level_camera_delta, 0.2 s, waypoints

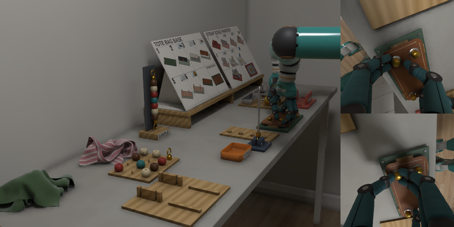R 435 442 1628, 5 100 -4, 75 -6 -66, 6, tips 0 -13 145, 12 11 146, -12 10 146. L 403 442 1481, -7 99 10, -55 -12 82, 26, tips 0 22 145, 12 -21 147, -12 -21 147. Base. Camera 484, -1 27 96, 100 3 0

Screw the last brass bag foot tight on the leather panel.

R497502498500525500494t500527485i500479490m500481491 L501505500500500500503t500500500i500498501m500497501 B500500500
